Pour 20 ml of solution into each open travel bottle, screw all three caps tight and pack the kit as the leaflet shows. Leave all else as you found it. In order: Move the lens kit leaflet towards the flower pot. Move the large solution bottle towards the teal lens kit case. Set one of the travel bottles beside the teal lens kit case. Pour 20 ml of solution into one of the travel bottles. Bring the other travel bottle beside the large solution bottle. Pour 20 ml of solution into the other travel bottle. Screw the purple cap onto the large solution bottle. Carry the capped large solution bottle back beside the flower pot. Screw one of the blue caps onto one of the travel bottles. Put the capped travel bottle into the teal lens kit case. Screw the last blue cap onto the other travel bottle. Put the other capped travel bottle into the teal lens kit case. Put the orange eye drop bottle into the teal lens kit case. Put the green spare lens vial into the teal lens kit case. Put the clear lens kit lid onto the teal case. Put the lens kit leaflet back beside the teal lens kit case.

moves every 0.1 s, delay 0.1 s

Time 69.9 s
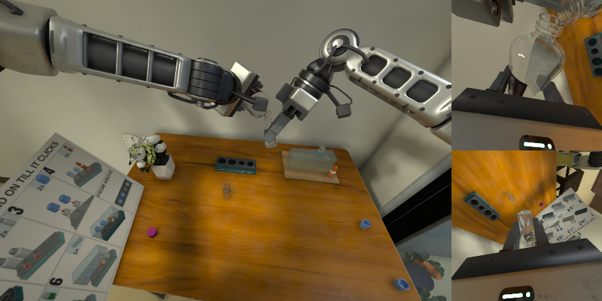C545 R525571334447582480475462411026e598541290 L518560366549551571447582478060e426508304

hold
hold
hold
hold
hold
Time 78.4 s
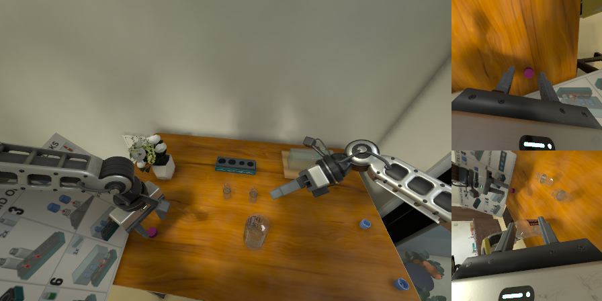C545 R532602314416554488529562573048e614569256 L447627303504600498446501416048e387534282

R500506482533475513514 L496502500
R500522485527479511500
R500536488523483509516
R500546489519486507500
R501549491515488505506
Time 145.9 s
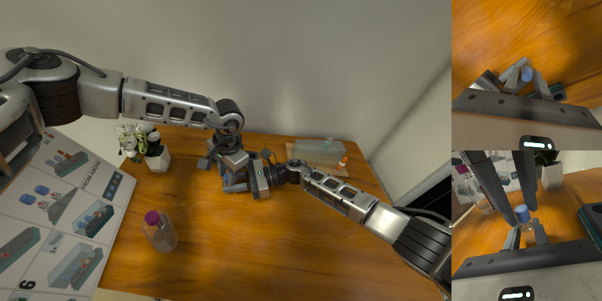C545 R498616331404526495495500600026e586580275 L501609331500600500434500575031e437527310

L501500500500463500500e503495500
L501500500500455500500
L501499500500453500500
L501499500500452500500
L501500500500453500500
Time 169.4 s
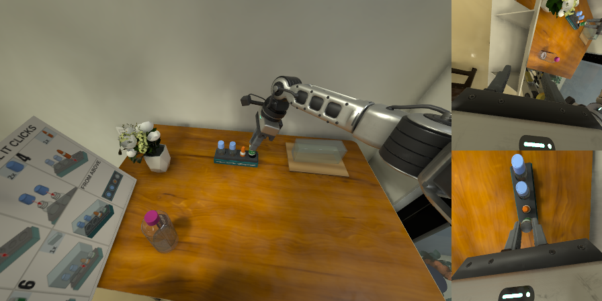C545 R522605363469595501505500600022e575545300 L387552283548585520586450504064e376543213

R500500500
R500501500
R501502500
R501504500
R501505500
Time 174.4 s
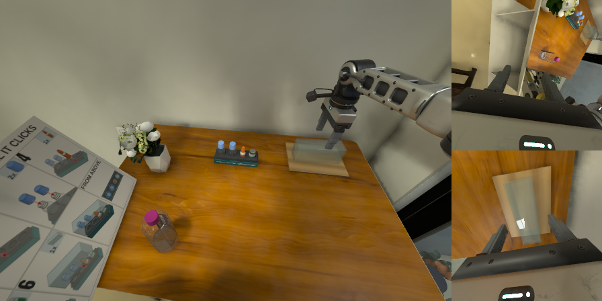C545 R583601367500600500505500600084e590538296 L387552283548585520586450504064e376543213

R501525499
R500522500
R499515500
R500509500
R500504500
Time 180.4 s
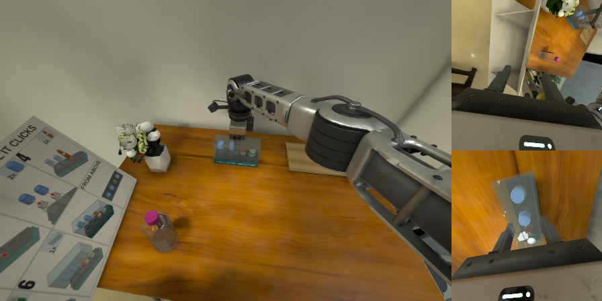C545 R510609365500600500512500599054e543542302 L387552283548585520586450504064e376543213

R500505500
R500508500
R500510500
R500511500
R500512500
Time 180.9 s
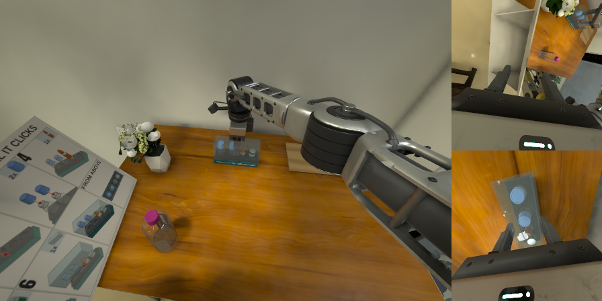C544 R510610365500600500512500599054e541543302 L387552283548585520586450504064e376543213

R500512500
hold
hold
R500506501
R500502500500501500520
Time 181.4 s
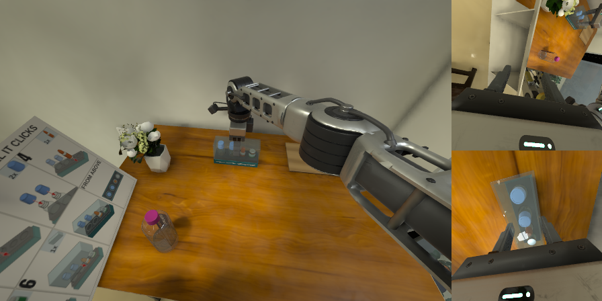C544 R510610365500600500512500599054e541543302 L387552283548585520586450504064e376543213

R500501500
hold
hold
hold
hold
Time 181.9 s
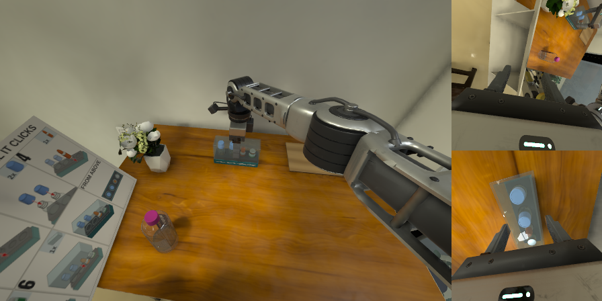C545 R510610365500600500513500599074e542542302 L387552283548585520586450504064e376543213

R501490500 L504507501e501495495
R501480500 L508514502e502491490
R501469500 L512522503e504491485
R503463500 L515527505e504494487
R520470498501504502500 L515527505
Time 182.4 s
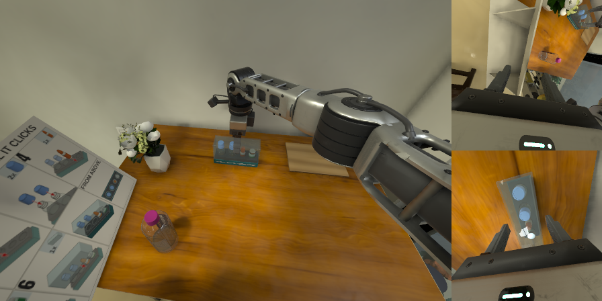C545 R510600365500600500513500599074e548536303 L391559284548585520586450504064e377540207

R538483495502508504500 L514524505
R551489493502511505500 L514522505
R556491492502513506503 L512522504
R559492492503513506500 L509517504
R560492492503513506500 L506510503500499500500
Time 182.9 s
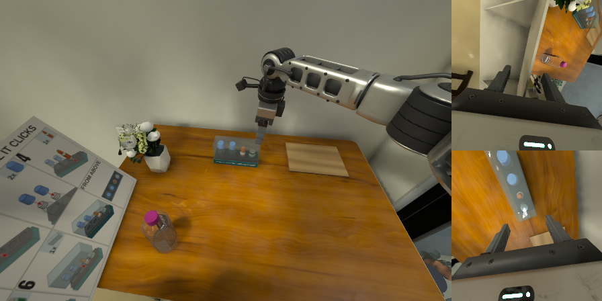C545 R534591362492600505530497595077e583534299 L398572287548585520586450504064e378539206

R559492493502513506500 L503505501
R559492493502513506500 L500502500500500500460
R559492493503513506500 L500501500500500500460
R559492492503513506503 L500500500500500500460
R559492493502513506500 L500500500500500500471
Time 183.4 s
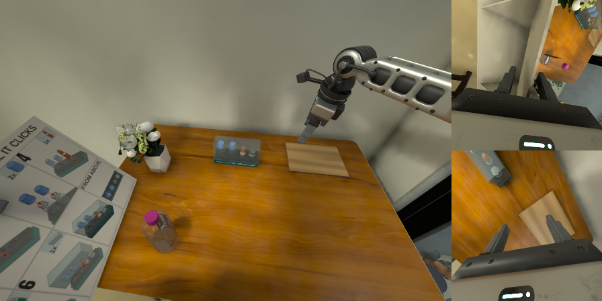C545 R566586358483598514553497585077e608534283 L399574287548585520586450505020e378539205

R559491493503513505500
R558492493503513505500e523495472
R555492493502512505500 Le500503502
R543494495502509504500
R528496497502506503500
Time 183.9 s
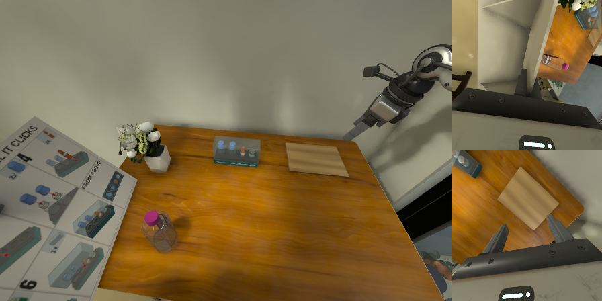C545 R598582355478595524572499569080e619533270 L399575287548585520586450505003e378540206

R514498499
R505500500500501500500
hold
hold
hold
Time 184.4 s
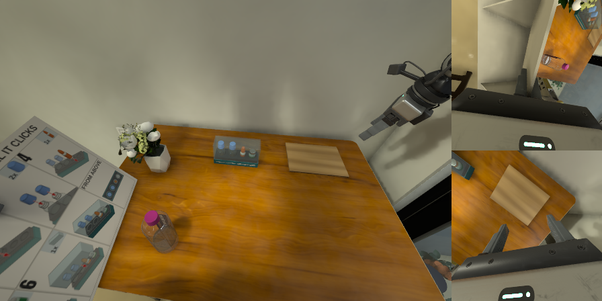C545 R603581354477594526575500567080e620533268 L399575287548585520586450505003e378540206

hold
hold
L500498500
hold
hold
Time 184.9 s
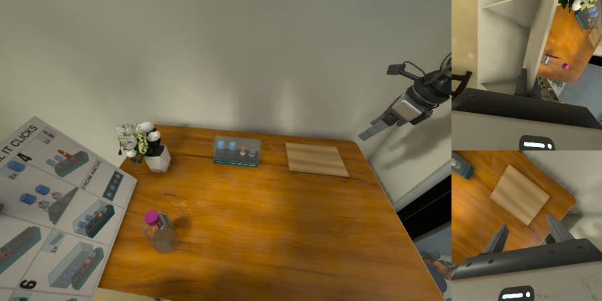C545 R603581354477594526575500567080e620533268 L399574287548585520586450505003e378540206

hold
L496492499501499500500
L491481500504497499500
L483467504511492497500
L476456509518488495500e508514489
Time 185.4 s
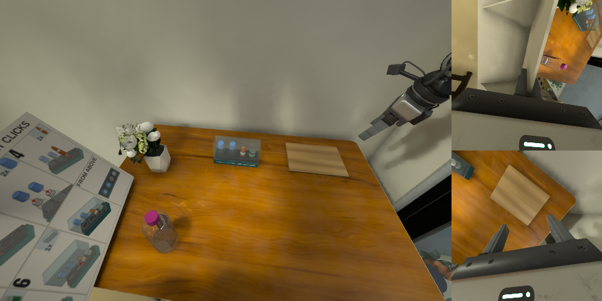C545 R603581354477594526574500567080e620533268 L397569288548584526586449505003e379541203

L474451511521487495500e507515493
L477451512520489496500e504512497
L487455512518494497500e501509502
L498459511516500498500e498506507
L512464511513507500500e494501513
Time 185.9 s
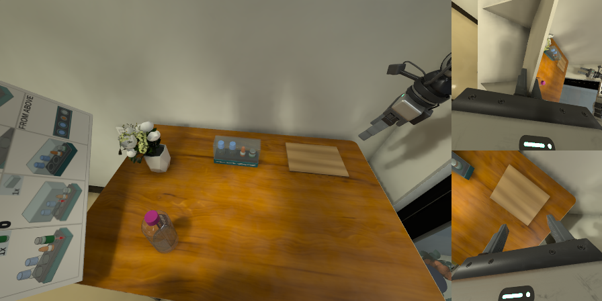C545 R603581354477594526574500567080e620533268 L386544294546565561581442500003e381547203

L524470511509514503500
R500500500 L538475510506521505500
L547479510505526507500
L551481509504529508500
L552482509503530508500
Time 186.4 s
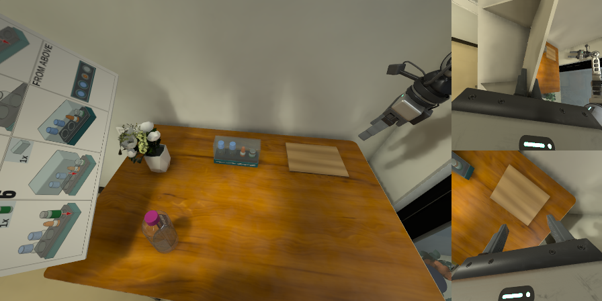C545 R603581354477594526574500567080e620533268 L404529299561562549579451463003e374539219

L552483509503529508500
L551483509503528508500
L551484507502526507500
L551486507501524505500
L551488506500521504500
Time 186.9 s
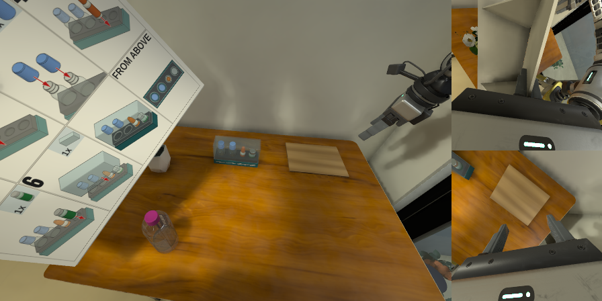C545 R603581354477594526575500567080e620533268 L432520304568571515555464425003e372524247

L552490506499518504500e515470546
L553492505497515503500
L553494504496512502500
L553497504495510502500
L553497503494509501500
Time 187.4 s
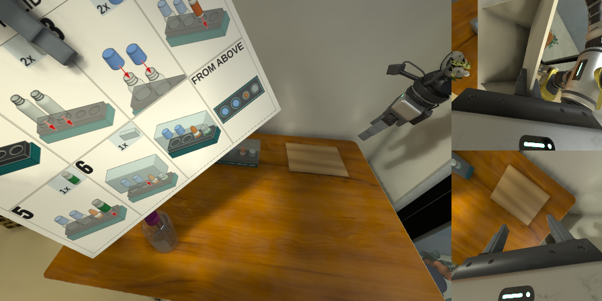C545 R603581354477594526575500567080e620533268 L461517307564576490532462413003e383510272

L554497503493508501500e533482537
L553497503494507501500e537483535
L553497503494507501500e541484533
L553498503494508501500e545487531
L551502502494508501500e547491528
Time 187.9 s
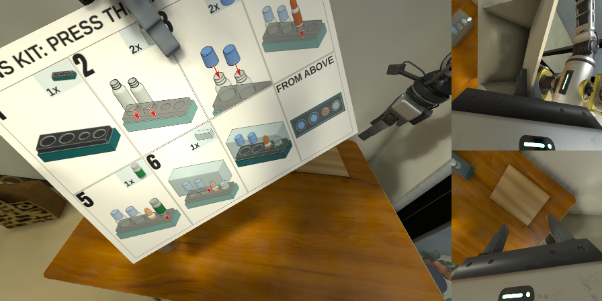C545 R603581354477594526575500567080e620533268 L491515309558576471520452415003e405500291

L547507500495508502500e545496524
L541513499496509503500e543499520
L537519497497509503500
L533526495498509504500
L528532494500510505500
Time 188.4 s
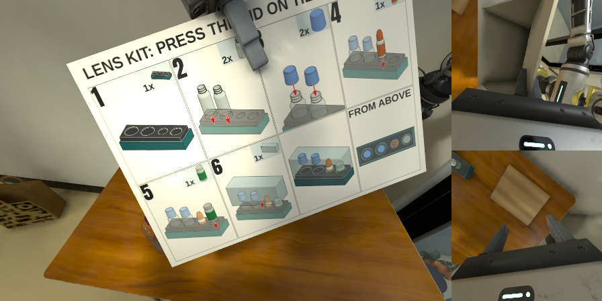C545 R603581354477594526575500567080e620533268 L515523308547576455509446416003e429500302

L523538493501511506500
L520542491501511506500
L519544491501511507500
L519544491502510507500
L519544491502510506500e533513503
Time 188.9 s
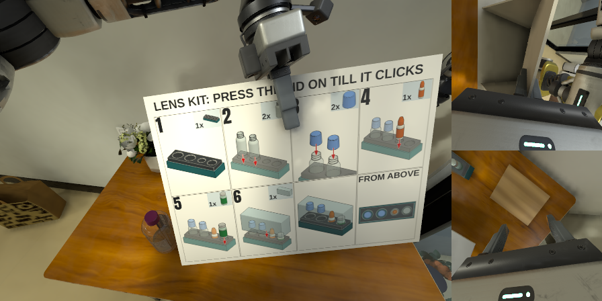C545 R603581354477594526575500567080e620533268 L527545304527582449498448415003e447508307

L518542492502510505500
L514537493501508505500
L510531495501506504500
L505524497
L502518499500501500500
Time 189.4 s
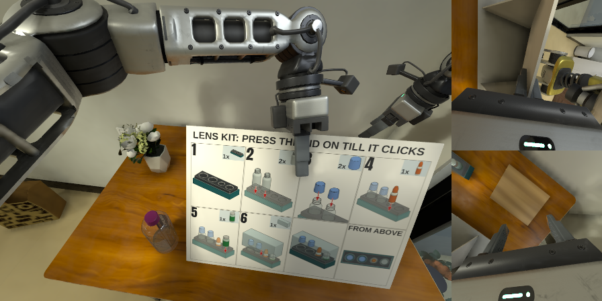C545 R603581354477594526575500567080e620533268 L535566301511586449489450414003e460515307

L499516500
L500514500
L500510500
L500505500
L500502500
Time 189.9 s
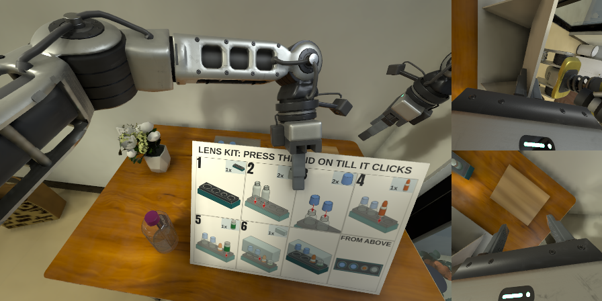C545 R603581354477594526575500567080e620533268 L535574301511585449489450414003e460519308

hold
hold
L499499500499500500500
hold
hold
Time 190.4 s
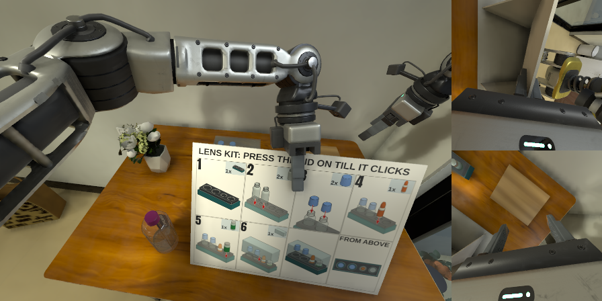C545 R603581354477594526575500567080e620533268 L535574301511585449489450414003e460519308

L500501500500500500540
L500501500500500500540
L500500500500500501533
hold
hold
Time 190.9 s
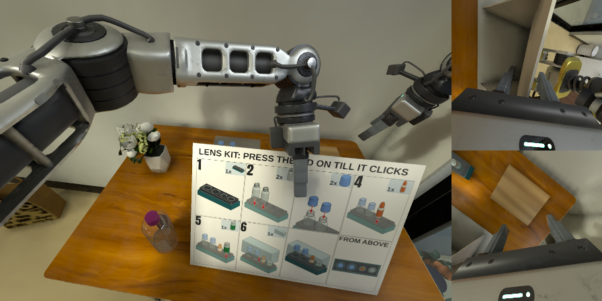C545 R603581354477594526575500567080e620533268 L535574301511585449489450414047e460519308

hold
hold
hold
L500501500
hold
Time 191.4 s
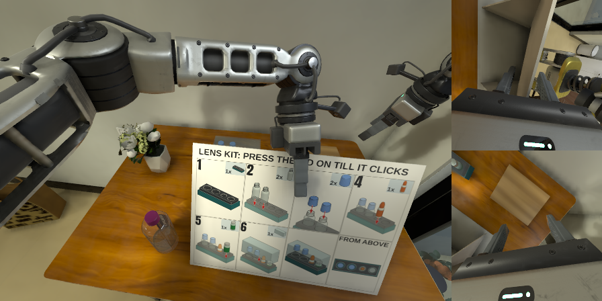C545 R603581354477594526575500567080e620533268 L535574301511585449489450414047e460519308

hold
hold
L499493504
L498485509
L497475514
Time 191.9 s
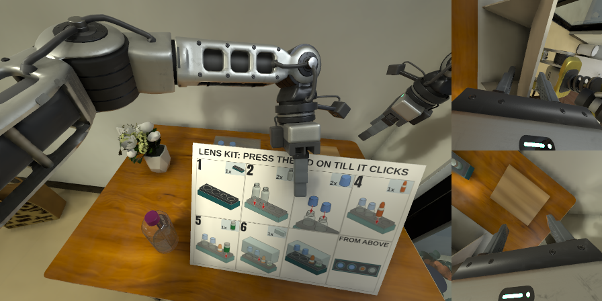C545 R603581354477594526575500567080e620533268 L535573302511585449489450414047e460518308

L496469518
L496466520
L494466519500500500511
L486467510
L476470500500500500524e477480499
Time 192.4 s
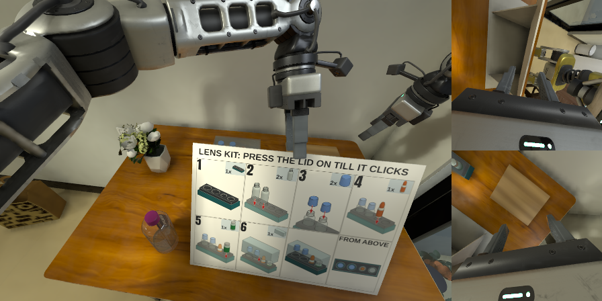C545 R603581354477594526575500567080e620533268 L532555311511585449489450414058e460511306

L466473490
L462477484500500500506
L470483486
L481490491
L492496495
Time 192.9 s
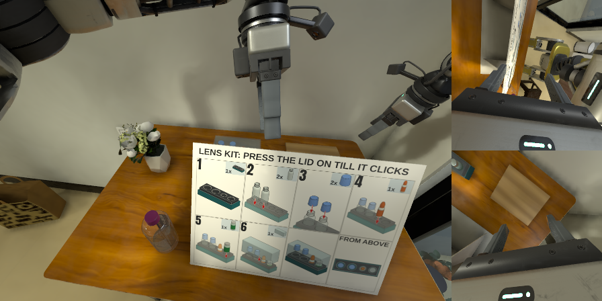C545 R603581354477594526574500567080e620533268 L515543306511586450489451414081e443503305

L498499498
hold
hold
hold
hold
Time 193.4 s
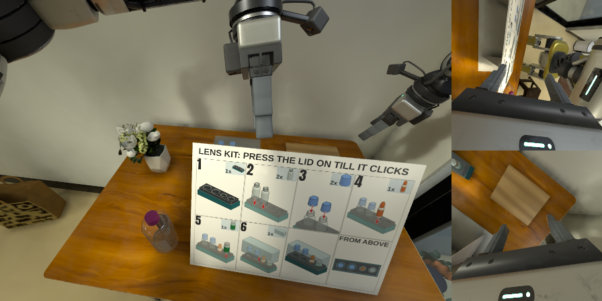C545 R603581354477594526575500567080e620533268 L514542305511585449489450414081e442503305

hold
hold
hold
hold
hold
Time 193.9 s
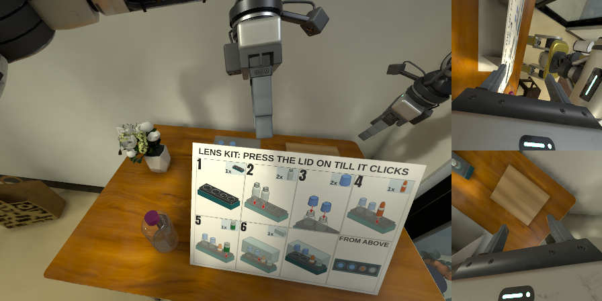C545 R603581354477594526575500567080e620533268 L514542305511585449489450414081e442503305

hold
hold
hold
hold
hold
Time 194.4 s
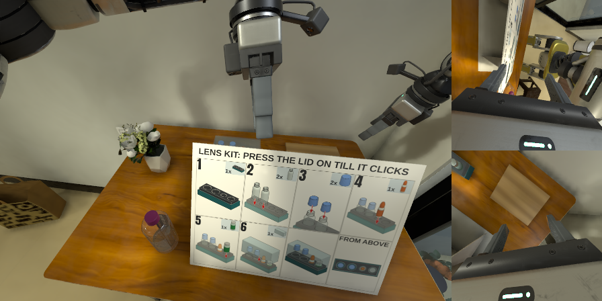C545 R603581354477594526575500567080e620533268 L514542305511585449489450414081e442503305

done
